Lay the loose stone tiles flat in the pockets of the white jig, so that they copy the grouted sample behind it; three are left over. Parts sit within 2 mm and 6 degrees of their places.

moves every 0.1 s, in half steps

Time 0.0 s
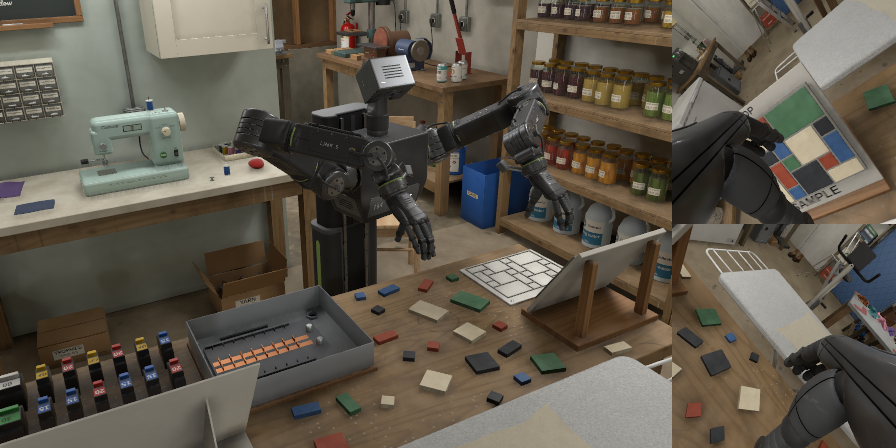C524 R535643541500600500561500421080t513490603i518589604m503590605r489590602l476588586e450590586 L620650584500600500439500579081t513510603i518411604m503410605r489410602l476412586e632599675

R501498503 L501498503
R499496502 L499496502
R499486502e503488499 L499488502e499490497
R498474504e503476499 L498474504e501476498
R498460504e503458499 L500460504e501460498
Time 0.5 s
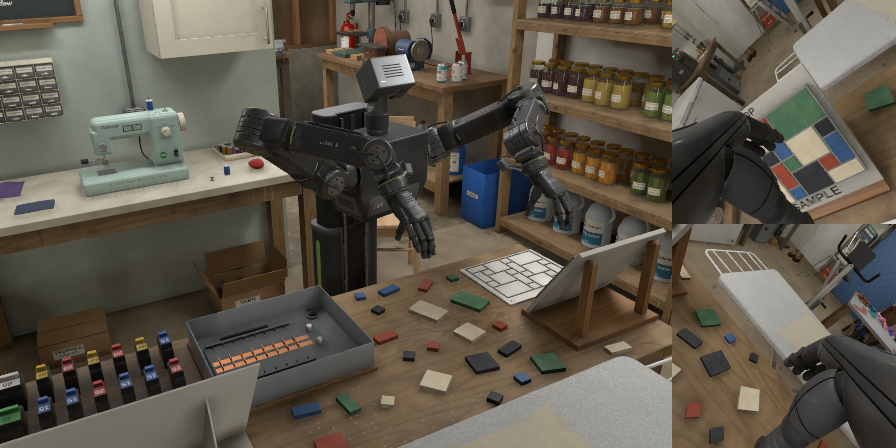C524 R535641541500600500561500421080t513490603i518589604m503590605r489590602l476588586e450589586 L620648584500600500439500579081t513510603i518411604m503410605r489410602l476412586e631598675

R500446504e503448499 L500446504e501450498
R501434503e503442499 L501434503e498442499
R501430503e503440499 L499430502e498442499
R499434502e503440499 L499434502e499442497
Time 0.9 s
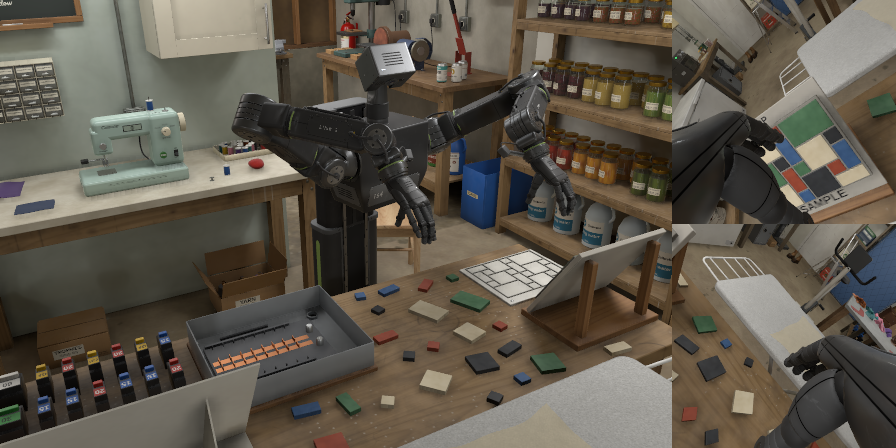C524 R535632541500600500561500421080t513490603i518589604m503590605r489590602l476588586e450580586 L620639584500600500439500579081t513510603i518411604m503410605r489410602l476412586e631589675

R499434502e503440499 L499436502e499442497
R500440504e503440499 L501440503e501442498
R500440504e503440499 L501440503e501442498
R500440504e504440497 L501440503e501442498
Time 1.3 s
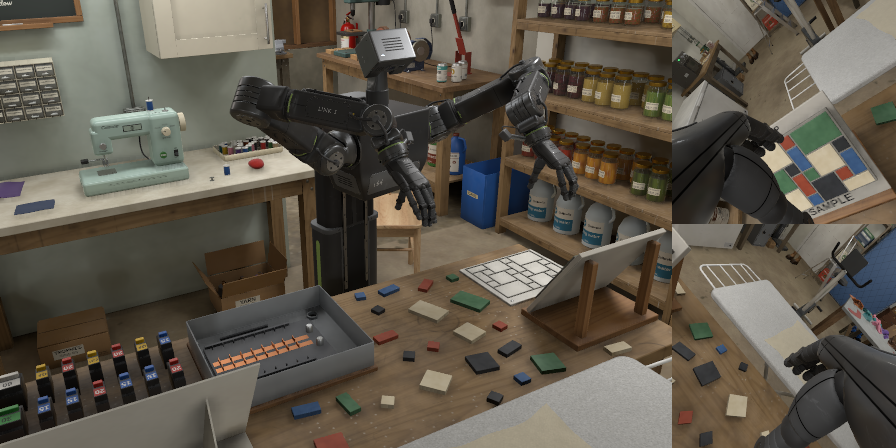C524 R535623541500600500561500421080t513490603i518589604m503590605r489590602l476588586e450571586 L620629584500600500439500579081t513510603i518411604m503410605r489410602l476412586e631580675

R501440503e504440497 L500440504e501442498
R501440503e504440497 L500440504e501442498
R499440502e504440497 L498440504e499442497
R498438504e503440499 L499438502e499442497
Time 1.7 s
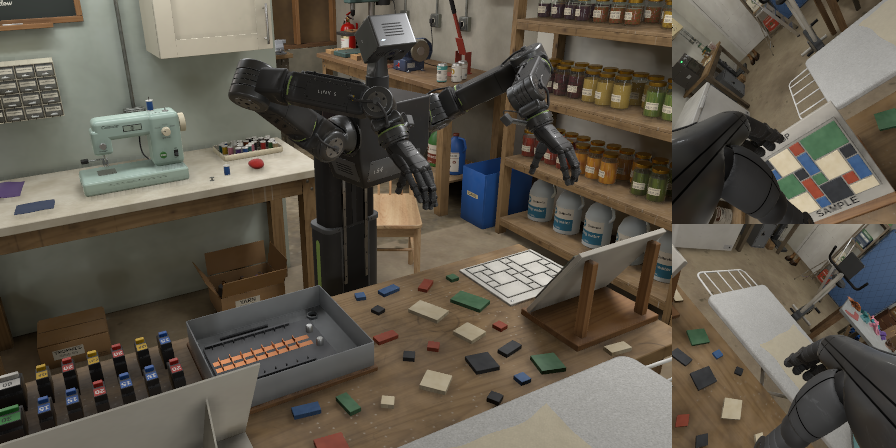C524 R535613541500600500561500421080t513490603i518589604m503590605r489590602l476588586e450562586 L620620584500600500439500579081t513510603i518411604m503410605r489410602l476412586e631571675

R498440504e503440499 L499440502e499442497
R500440504e503440499 L501440503e499442497
R501440503e504442497 L501442503e501442498
R501440503e504440497 L500440504e501442498
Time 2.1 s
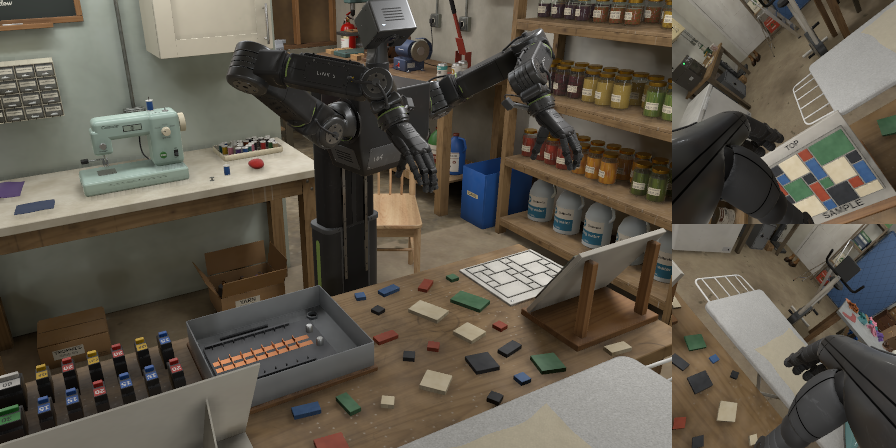C524 R535604541500600500561500421080t513490603i518589604m503590605r489590602l476588586e450553586 L620611584500600500439500579081t513510603i518411604m503410605r489410602l476412586e631561675

R501442503e504440497 L500442504e501442498
R498450504e504442497 L498450504e502446496
R498464504e504454497 L499464502e502458496
R498478504e504472497
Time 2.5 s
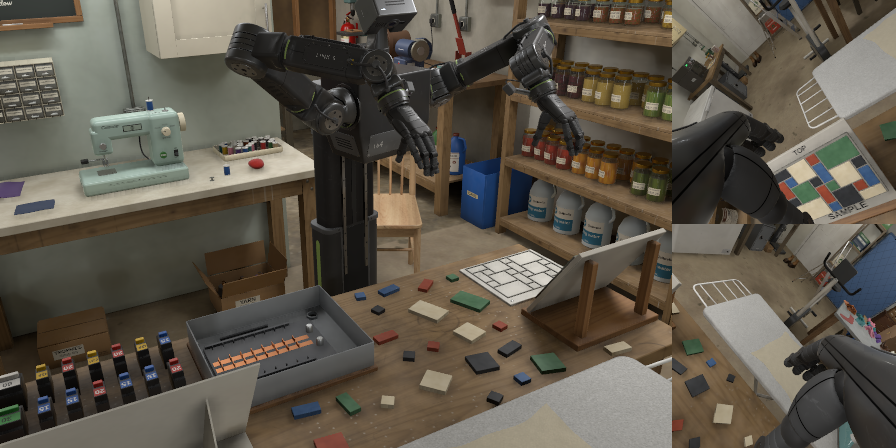C524 R535596541500600500561500421080t513490603i518589604m503590605r489590602l476588586e450544586 L620603584500600500439500579081t513510603i518411604m503410605r489410602l476412586e632553675

L501490503
hold
hold
hold
E498500
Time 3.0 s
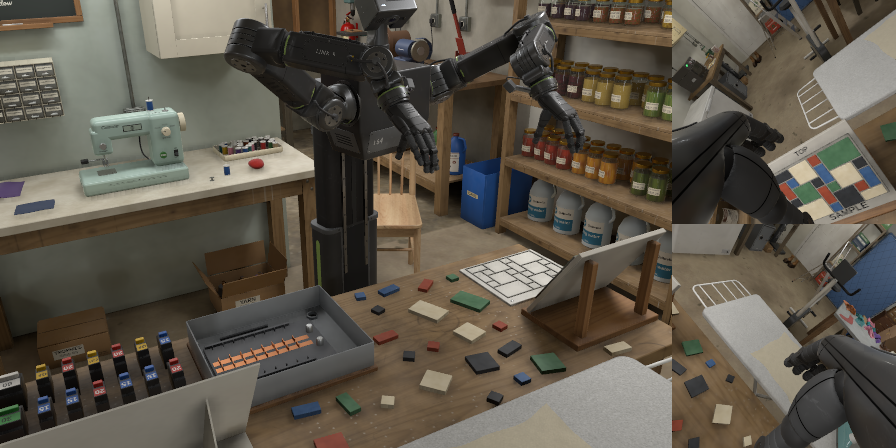C524 R535595541500600500561500421080t513490603i518589604m503590605r489590602l476588586e450542586 L620602584500600500439500579081t513510603i518411604m503410605r489410602l476412586e632551675

L498498504 E481500
E452499
E420499
E401499
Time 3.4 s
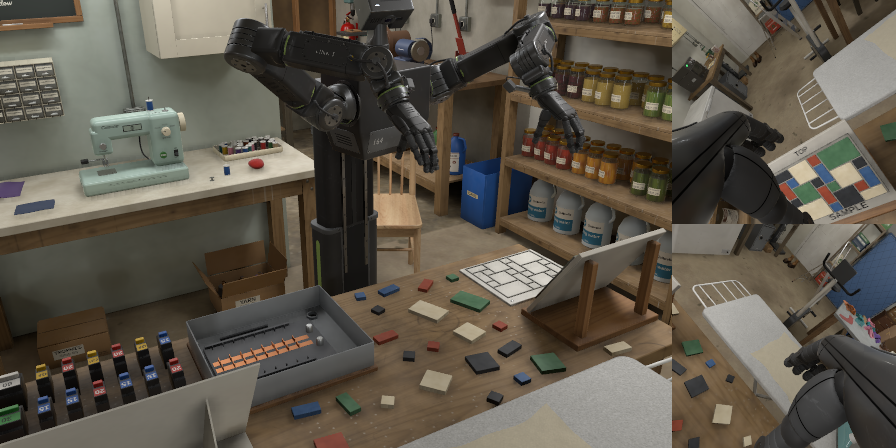C524 R535595541500600500561500421080t513490603i518589604m503590605r489590602l476588586e450542586 L620602584500600500439500579081t513510603i518411604m503410605r489410602l476412586e632551675

E402499
E425499
hold
hold
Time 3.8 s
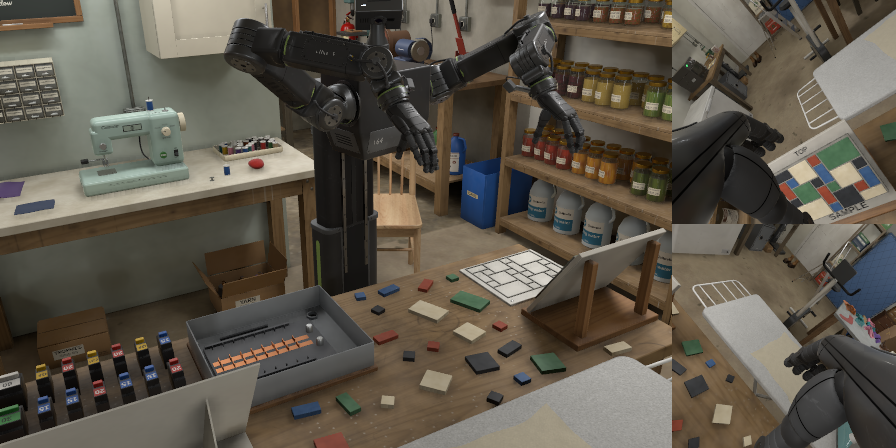C524 R535595541500600500561500421080t513490603i518589604m503590605r489590602l476588586e450542586 L620602584500600500439500579081t513510603i518411604m503410605r489410602l476412586e632551675

hold
hold
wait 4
Li501500500r500507501l500501501
Lm501500500r500532497l501517506
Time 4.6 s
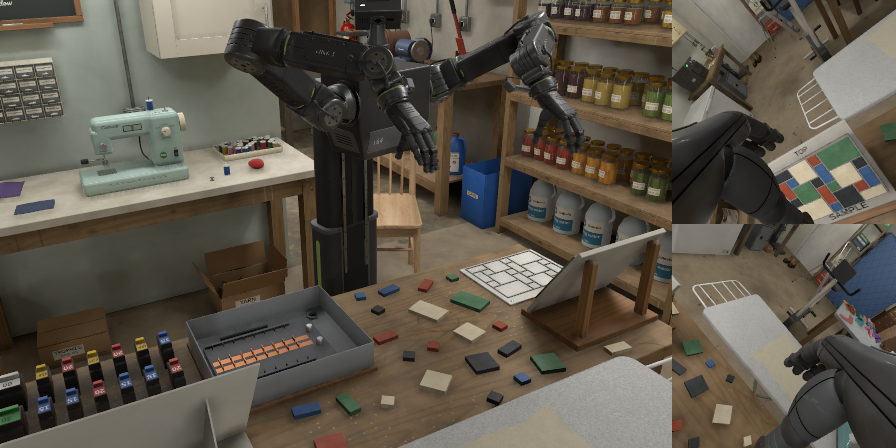C524 R535595541500600500561500421080t513490603i518589604m503590605r489590602l476588586e450542586 L620602584500600500439500579081t513510603i518411604m503410605r489412602l476412586e632551675

Li502500500m502500500r501553476l505544499
Lr502546460l506552476
Lr501522459l504534460
Ll501511469
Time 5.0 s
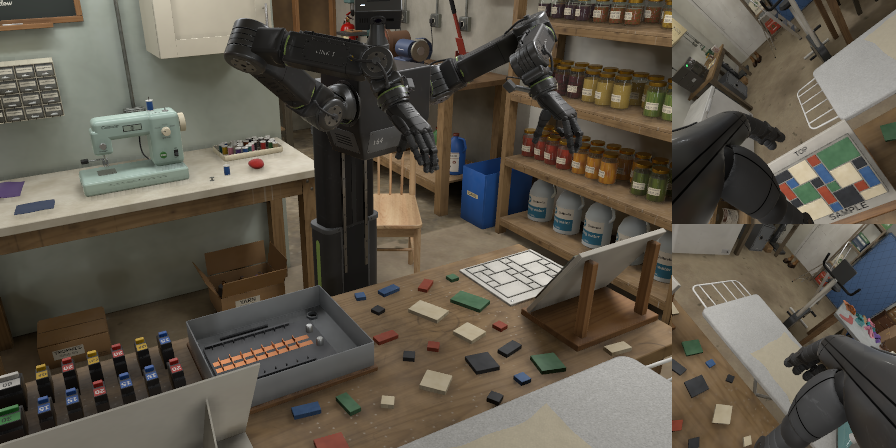C524 R535595541500600500561500421080t513490603i518589604m503590605r489590602l476588586e450542586 L620602584500600500439500579081t513510603i520411604m505410605r491467565l482468566e632551675

Lr500500493l500499486
Lr500500498l500500496
L498500502r500500498l501500497
L494508500502506500500r501500499
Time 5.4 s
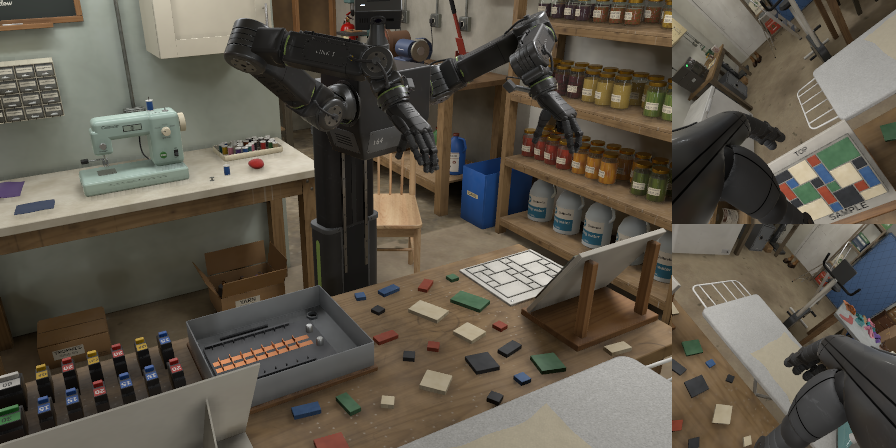C524 R535595541500600500561500421080t513490603i518589604m503590605r489590602l476588586e450542586 L620602584500600500439500579081t513511603i520411604m505410605r491467556l482467551e632551675

L484522497506514500500r500500499e505520484
L472540491510526498500e511538474
L457560486514538497500e514560461
L443580480516550497500e516580453
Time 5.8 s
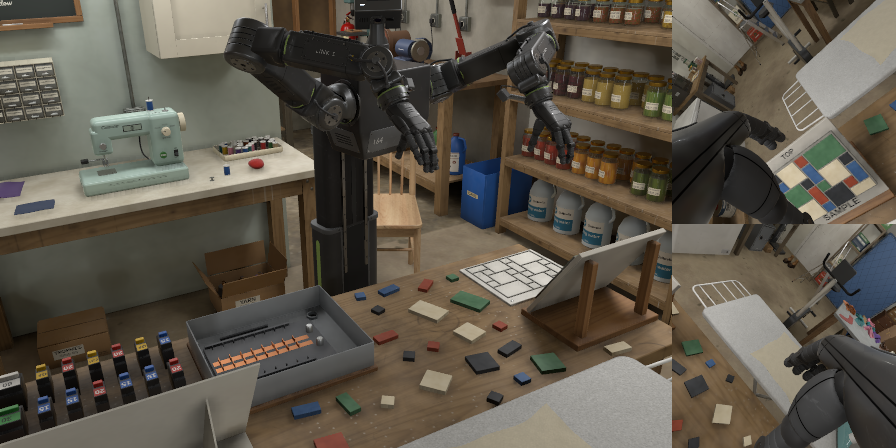C524 R535595541500600500561500421080t513490603i518589604m503590605r489590602l476588586e450542586 L616609582501600506451496587081t513511603i520411604m505410605r491467556l482467550e633556672

L431596479518560499500e516602449
L419608481516570501500e514624447
L411618484514576503500e508644448
L407622488510580506500e502662456
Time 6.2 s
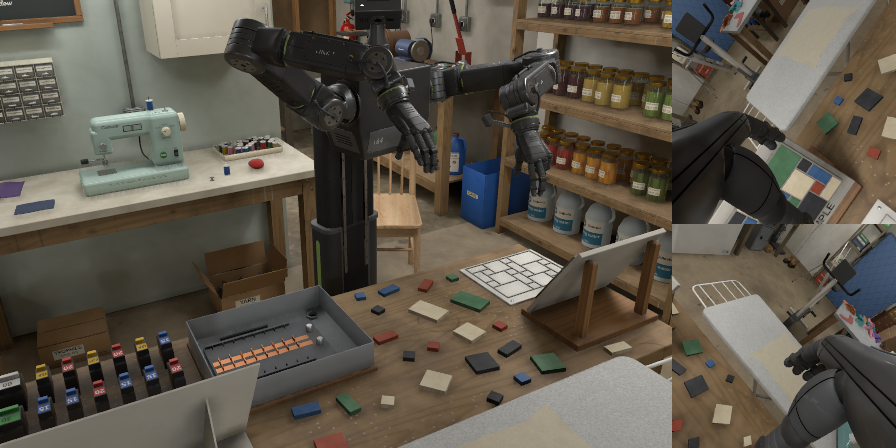C524 R535595541500600500561500421080t513490603i518589604m503590605r489590602l476588586e450542586 L603625579505599514485487598081t513511603i520411604m505410605r491467556l482467550e635573663

R500498504 L408626494506582508500e493678466
L410626500500580510500e481690481
L418624505494574510500e468696495
L428622513491568512500e457694514
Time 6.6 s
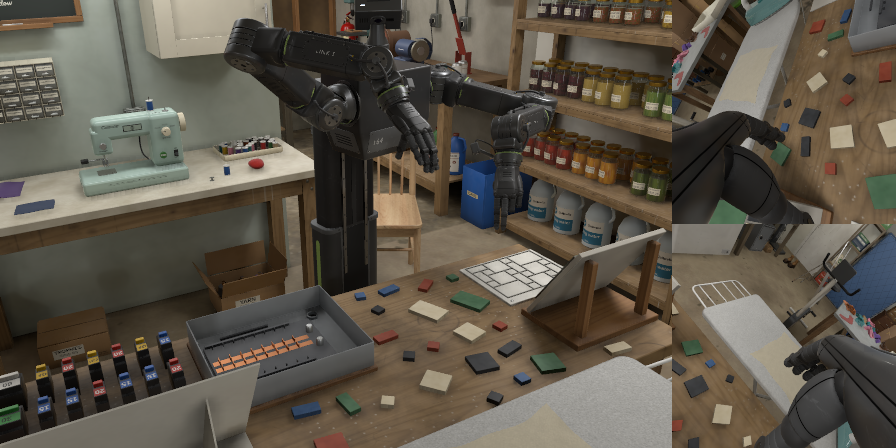C524 R535595541500600500561500421080t513490603i518589604m503590605r489590602l476588586e450542586 L589645578506599512528486595081t513511603i520411604m505410605r491467556l482467550e633601659

L441622521489560512500e445688528
L451620526489550512500e436676543
L463618532488542511500e430658553
L474612537488534509500e426640559
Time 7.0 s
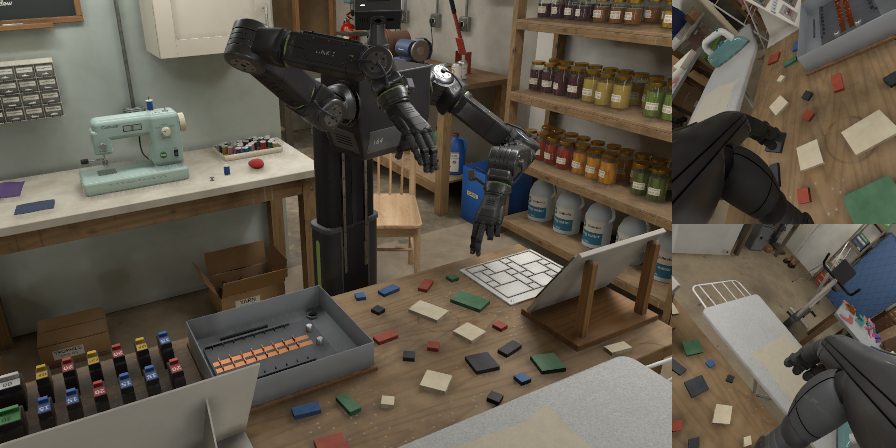C524 R535595541500600500561500421080t513490603i518589604m503590605r489590602l476588586e450542586 L582663581502600505554494584081t513511603i520411604m505410605r491467556l482467550e624629664

L484606541490528506500e429618563
L490596542492522504500e433598561
L494582542494516502500e442576554
L498566536496510500500e452556544
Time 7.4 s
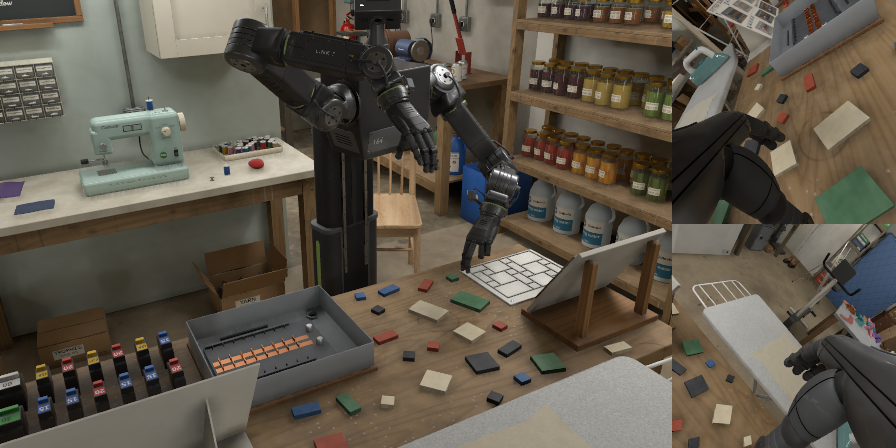C524 R535595541500600500561500421080t513490603i518589604m503590605r489590602l476588586e450542586 L580678587500600501564499577081t513511603i520411604m505410605r491467556l482467550e614645673

L499546528498506500500e465538532
L499528518498504500500
hold
hold
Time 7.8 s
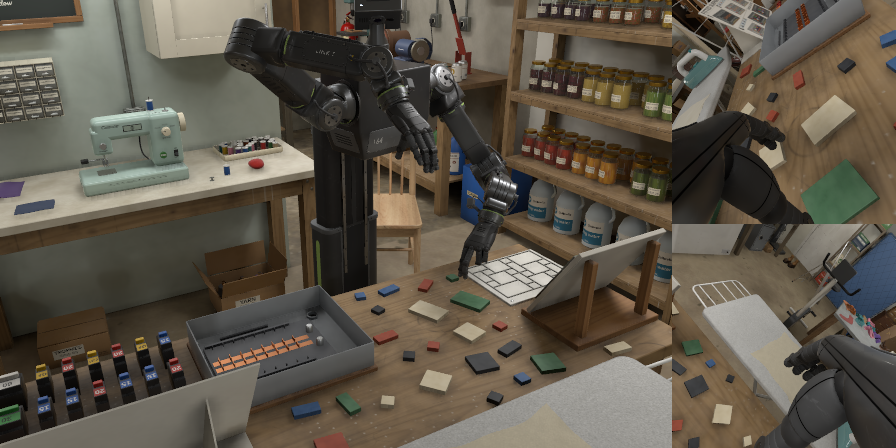C524 R535595541500600500561500421080t513490603i518589604m503590605r489590602l476588586e450542586 L580683590500600500565500576081t513511603i520411604m505410605r491467556l482467550e609650678

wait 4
L500498504
L500496506
hold
hold
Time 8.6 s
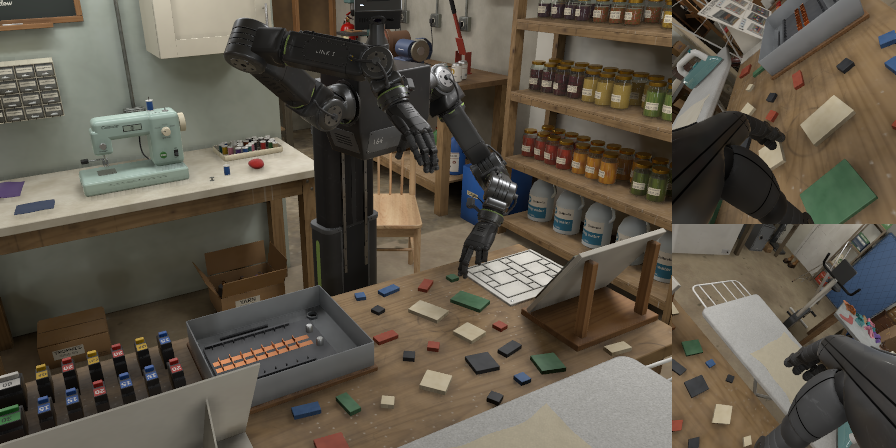C524 R535595541500600500561500421080t513490603i518589604m503590605r489590602l476588586e450542586 L580683590500600500565500576081t513511603i520411604m505410605r491467556l482467550e609650678

hold
L500500502i500501500
L500510502t500495501i500506501m500505500
L500522502i500506501
L500542502t500495501m500505500
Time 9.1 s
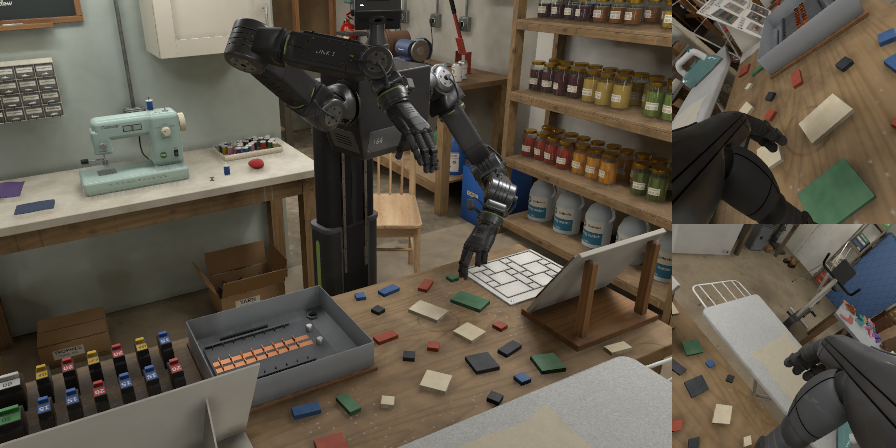C524 R535595541500600500561500421080t513490603i518589604m503590605r489590602l476588586e450542586 L580685590500600500565500576078t513506604i520417605m505415605r491467556l482467550e609651678

L500558502t500494501i500503500m500501500
L500570502t500486502i500506501m500505501r500499498l500500498
L500574504t500499500i500499500m500502500r500499500l500500499
L500564504t500504499i500498500m500501500l500500501
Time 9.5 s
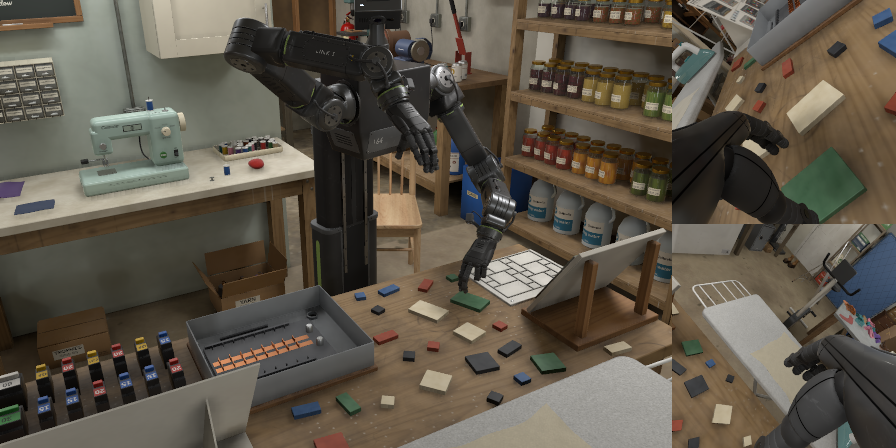C524 R535595541500600500561500421080t513490603i518589604m503590605r489590602l476588586e450542586 L580696590500600500565500576068t513499605i520419606m505418606r491466555l482467549e607652679

L500548504r500500501l500500501
L500528502
Lt500501500
hold
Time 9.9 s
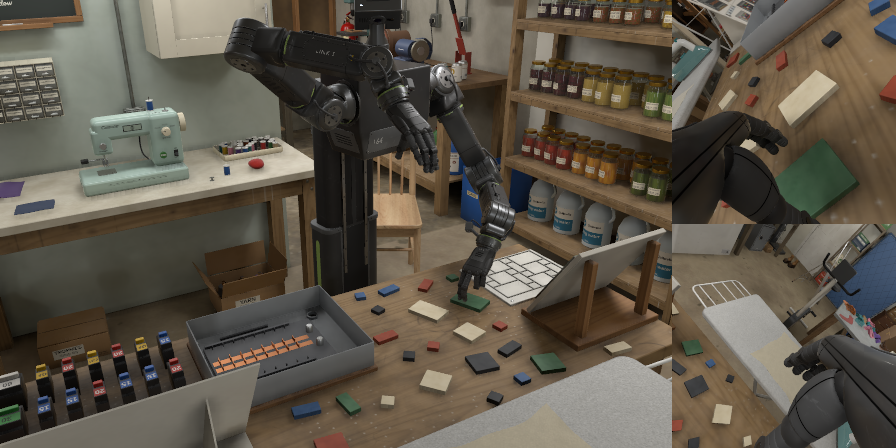C524 R535595541500600500561500421080t513490603i518589604m503590605r489590602l476588586e450542586 L580700590500600500565500576074t513504604i520418606m505418605r491466556l482467550e605653679

hold
hold
L500516502
L498530500500498500500
L498536500
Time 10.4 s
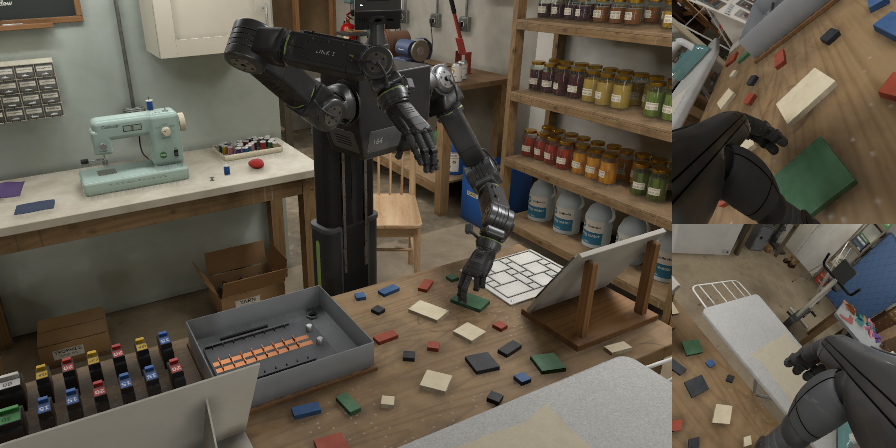C524 R535595541500600500561500421080t513490603i518589604m503590605r489590602l476588586e450542586 L579702590500600500565500576074t513504605i520418606m505418605r491466556l482467550e604654679

L498528500
L500518502
hold
hold
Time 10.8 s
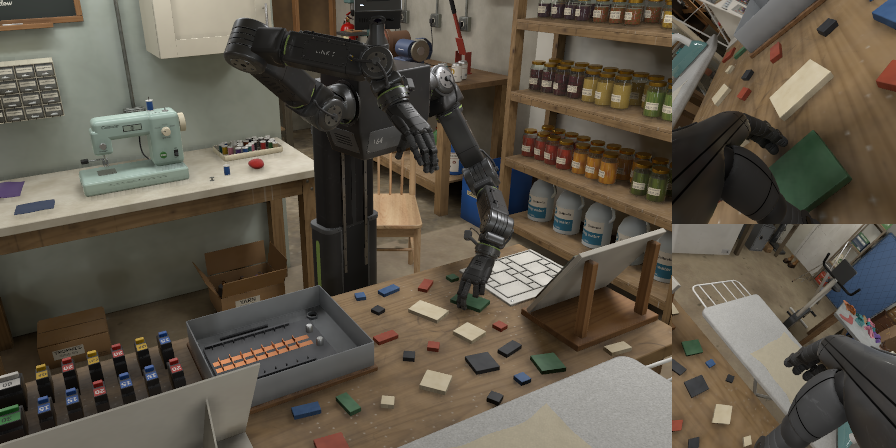C524 R535595541500600500561500421080t513490603i518589604m503590605r489590602l476588586e450542586 L579706589500600500565500576074t513504605i520418606m505418605r491466556l482467550e603654679

hold
L500498502
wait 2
L500500502
hold
L500502502
L500504502
hold
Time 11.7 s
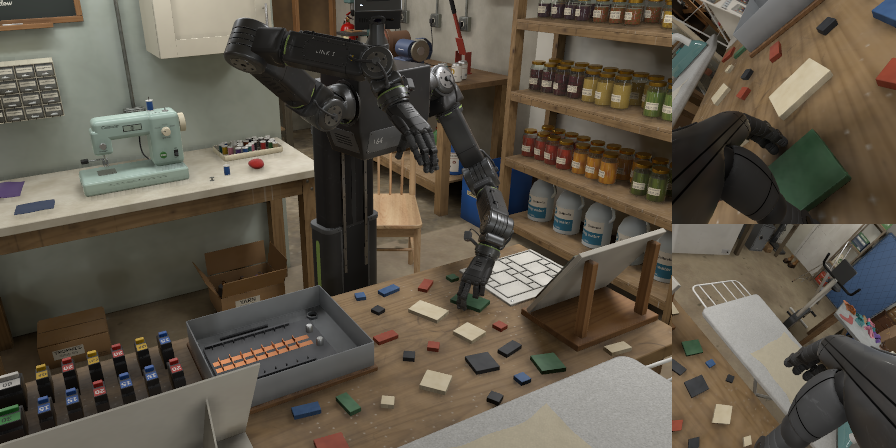C524 R535595541500600500561500421080t513490603i518589604m503590605r489590602l476588586e450542586 L579707589500600500565500576074t513504605i520418606m505418605r491466556l482467550e603654679

L500504502
hold
L500504504
L500506504m500499500
L500498502
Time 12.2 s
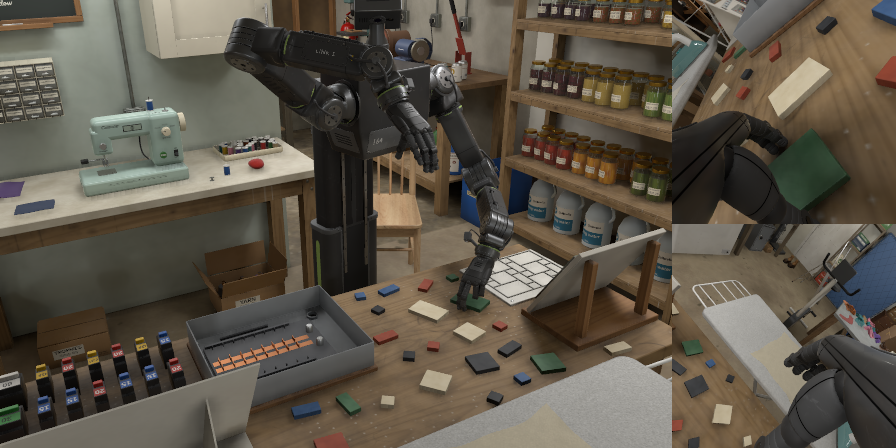C524 R535595541500600500561500421080t513490603i518589604m503590605r489590602l476588586e450542586 L579707589500600500565501576074t513504605i520418606m505418605r491466556l482467550e603654679

hold
L500498502
hold
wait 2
L502498504t500499500m500501500
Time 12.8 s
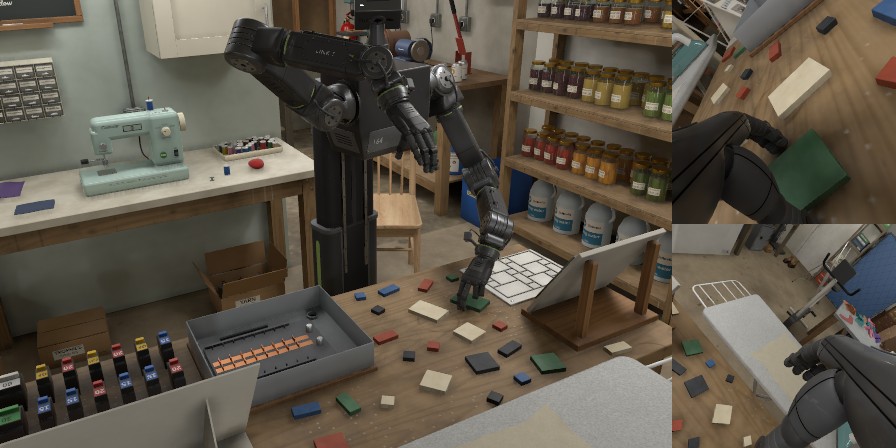C524 R535595541500600500561500421080t513490603i518589604m503590605r489590602l476588586e450542586 L579707589500600500565500576074t513504605i520418606m505417605r491466556l482467550e603654679

L504496506500500498500t500494500i500506500m500507500
Lt500488500i500511500m500512500
Lt500489500i500511500m500512500
Lt500499500i500499500m500501500
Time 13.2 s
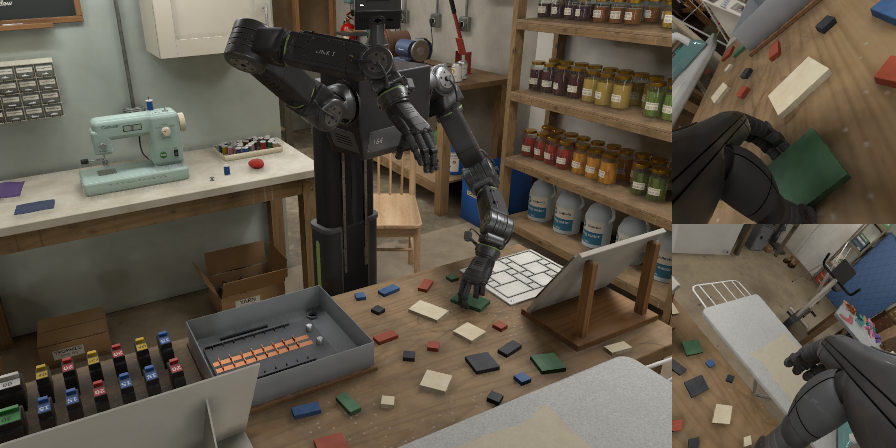C524 R535595541500600500561500421080t513490603i518589604m503590605r489590602l476588586e450542586 L580707590501600500565500576054t513494605i520428606m505428605r491466556l482467550e603654679

Lt500497500i500499500m500501500r500500499l500500499
Lt500491500i500502500m500503499r500500497l501500498
Lt500486499i500507500m500507499
L500498502l501500498
L500488502t501487499i500507500m500509499r500500498l501500498
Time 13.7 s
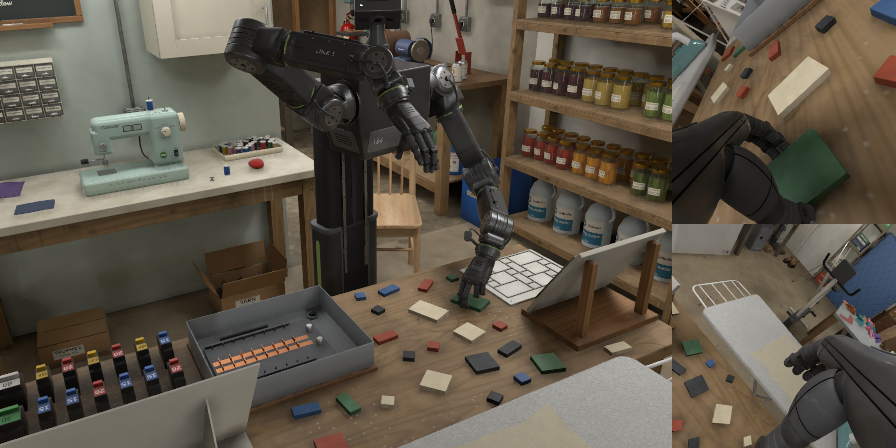C524 R535595541500600500561500421080t513490603i518589604m503590605r489590602l476588586e450542586 L580707590501600500565499576053t513492605i520427606m505427605r491466553l482467548e603654679

L502476502500498500500r500500498
L508466506500490500500r500500498l500500498
L518462509500480500500t500487499r500500498l500500498
L529462515500468500500
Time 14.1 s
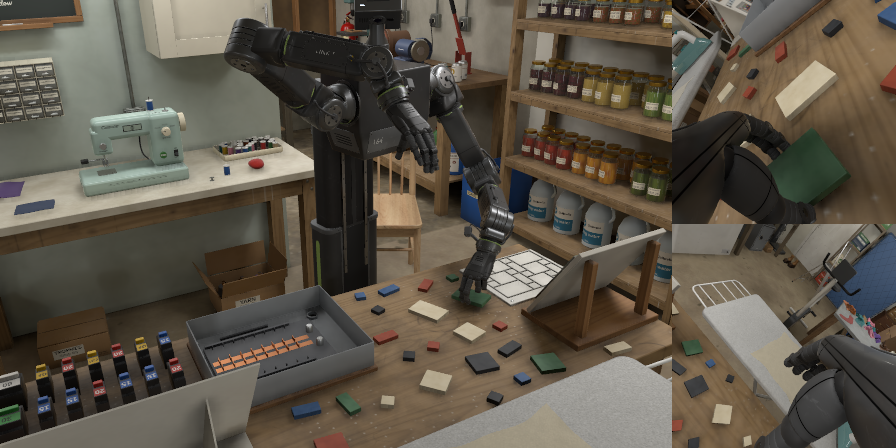C524 R535595541500600500561500421080t513490603i518589604m503590605r489590602l476588586e450542586 L581703590501600500561499579052t513493605i520428606m505428605r492466551l482467546e604654681

L539466520500460500500r500500498l500499498
L545472522500454500500
L549478522500450500500
L549482522500450500500r500499499l500499499
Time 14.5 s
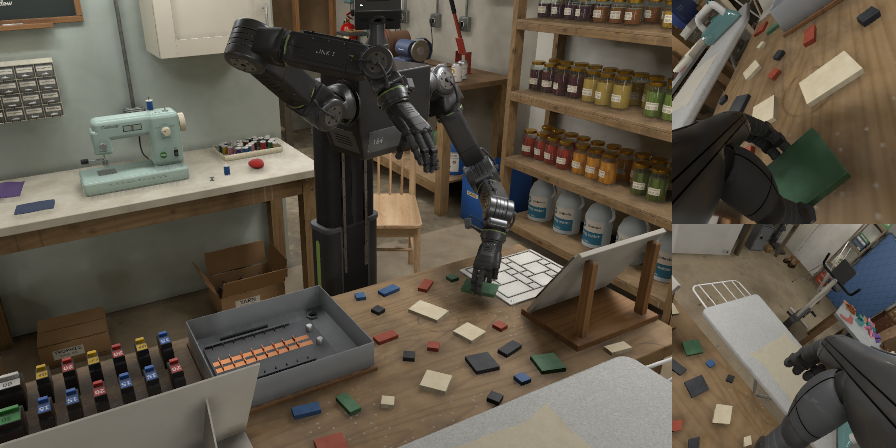C524 R535595541500600500561500421080t513490603i518589604m503590605r489590602l476588586e450542586 L587698593501600501542499591052t513493605i520428606m505428605r492467549l482466544e605655687

L551486522500450500500
L551488522500450500500
L549492524500450500500
L549494524500450498500r500499499
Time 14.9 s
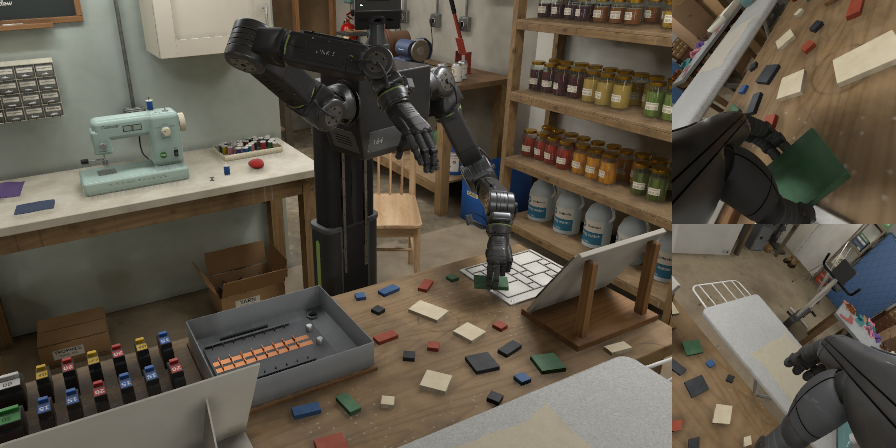C524 R535595541500600500561500421080t513490603i518589604m503590605r489590602l476588586e450542586 L595696596500600501516499599052t513493605i520428606m505428605r492466548l482465543e604657693

L549496524500450498500
L551498522500448498500
L551498522498448500500
L549502522500450500500
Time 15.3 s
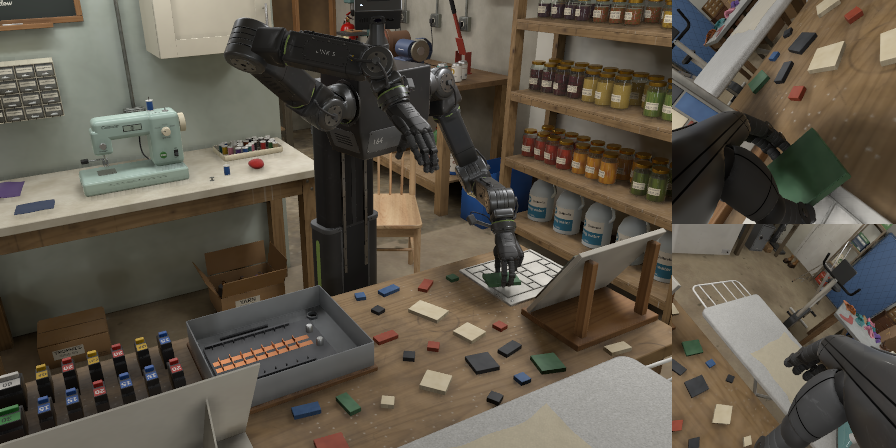C524 R535595541500600500561500421080t513490603i518589604m503590605r489590602l476588586e450542586 L603696599500600501488499599052t513493605i520428606m505428605r492465547l482465543e601659697

L547506522500452500500
L543508520500456498500
L535512517500462498500
L525514513500472498500
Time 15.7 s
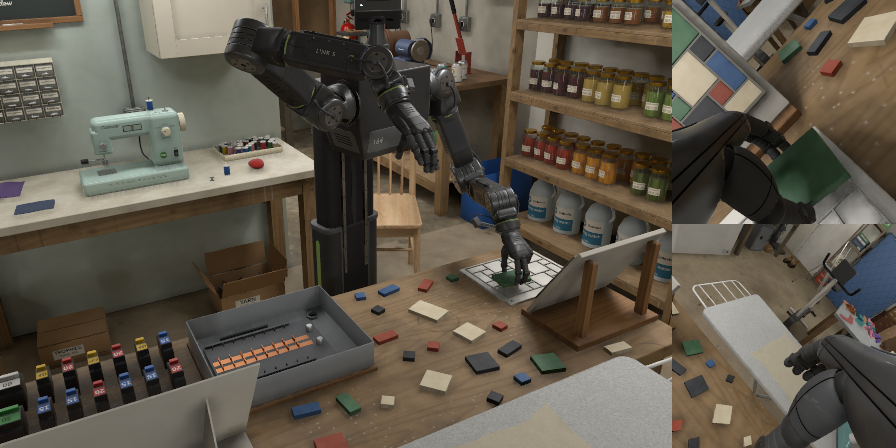C524 R535595541500600500561500421080t513490603i518589604m503590605r489590602l476588586e450542586 L610698602500600501464499593052t513493605i520428606m505428605r492465547l482465543e597660699

L516514509500480498500
L508510506
L504506504500494500500
hold
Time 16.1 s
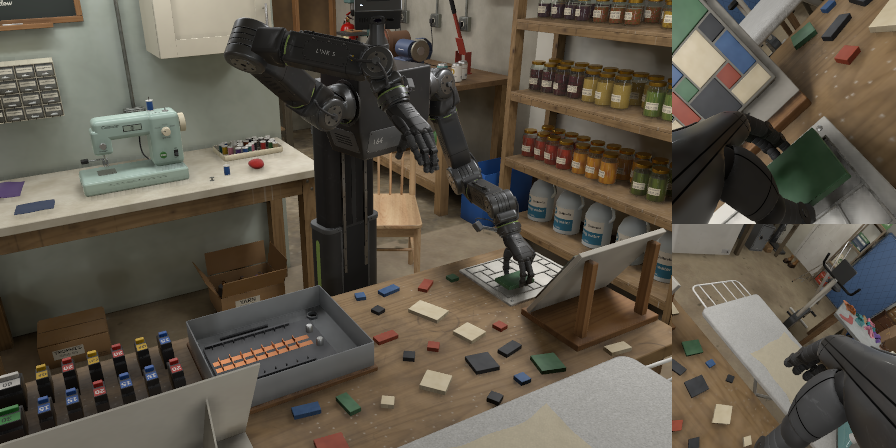C524 R535595541500600500561500421080t513490603i518589604m503590605r489590602l476588586e450542586 L612700603500600501456499590052t513493605i520428606m505428605r492465547l482465543e595661699

hold
hold
L498508502
L494518502498500500500
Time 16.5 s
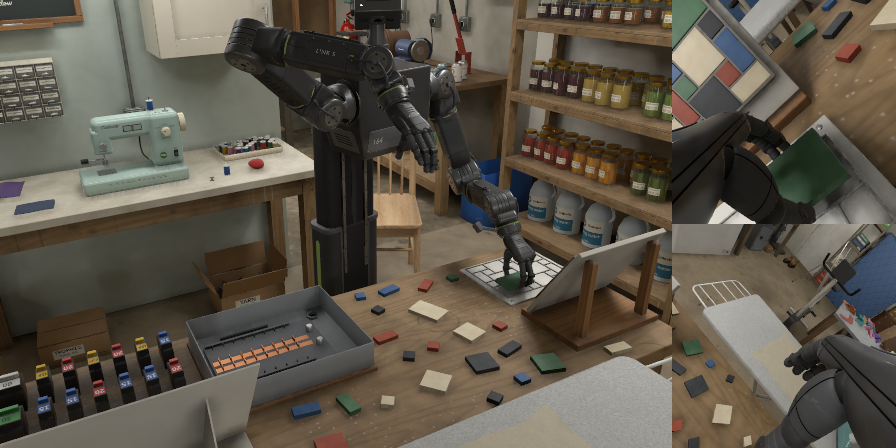C524 R535595541500600500561500421080t513490603i518589604m503590605r489590602l476588586e450542586 L612700603500600501456499590052t513493605i520428606m505428605r492465547l482465543e595661699

L494524502
L496520502
L498514502
L500508502t500490499i499505499m500506499r500499500
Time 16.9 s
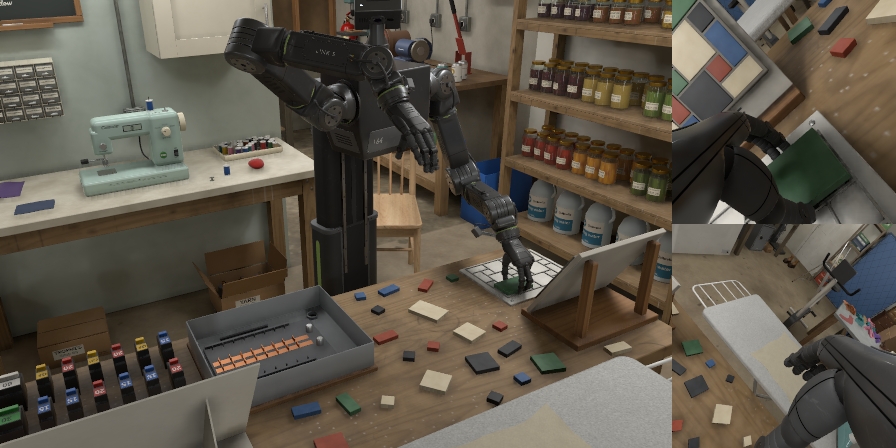C524 R535595541500600500561500421080t513490603i518589604m503590605r489590602l476588586e450542586 L611704603500600500456500590052t513493605i520428606m505428605r492465547l482465543e594661699

L500504502t500497500i500502500m500502500
Lt500501500i500499500m500499500r500501500
Lt500501500i500498500m500498500r500501500
L500500502t500501500i500498500m500498500
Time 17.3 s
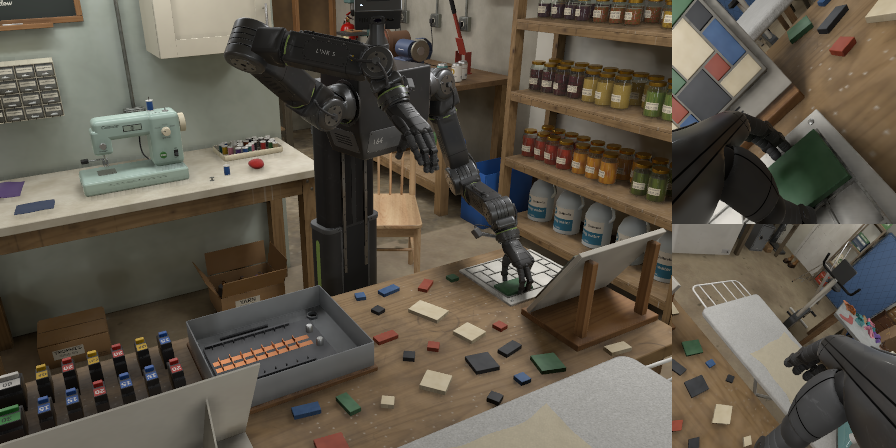C524 R535595541500600500561500421080t513490603i518589604m503590605r489590602l476588586e450542586 L611704603500600500456500590056t513495605i520426605m505426605r492465547l482465543e594662699

Lt500502500i500497500m500498500
Li500498500m500498500
Lt500502500i500500501m500498500
Lt500502500i499500500r500500502l501502502
Li500499500r500501505l500501504
Ll500501503
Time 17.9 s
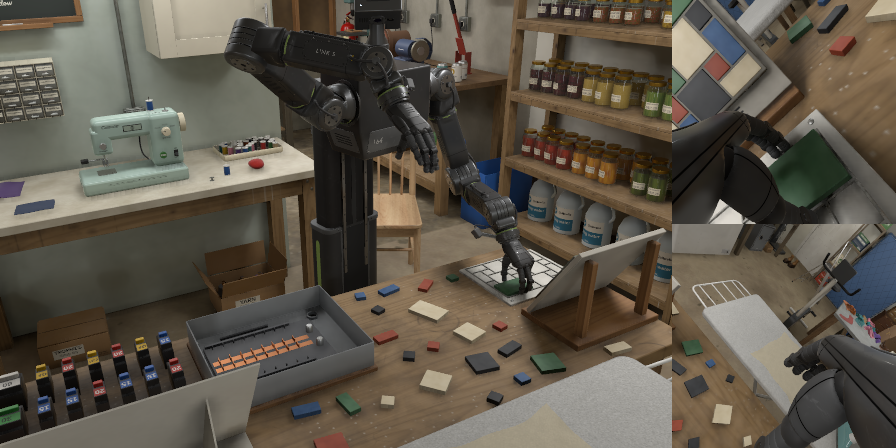C524 R535595541500600500561500421080t513490603i518589604m503590605r489590602l476588586e450542586 L611704603500600500456500590061t513498605i520424606m505424605r492466551l482467546e594662699

Ll500500502
Lr500500502l500500501
Ll500500501
Lr500500502l500500501
L500496504l500500501
L500488504r500500502l501500503
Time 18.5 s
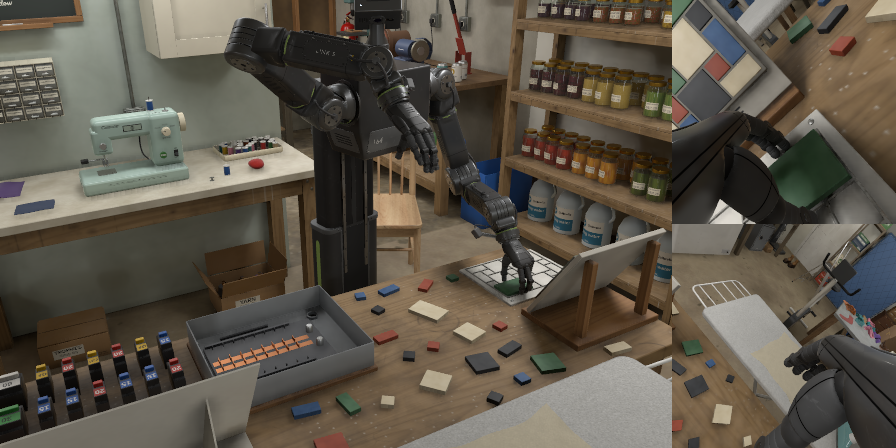C524 R535595541500600500561500421080t513490603i518589604m503590605r489590602l476588586e450542586 L611704603500600500456500590062t513498605i520423606m505424605r492466554l482467548e594662699

L496476504
L486462509l500500501
L469452517t500498500i500501500m500503500
L439452535t500492500i500506500m500508500
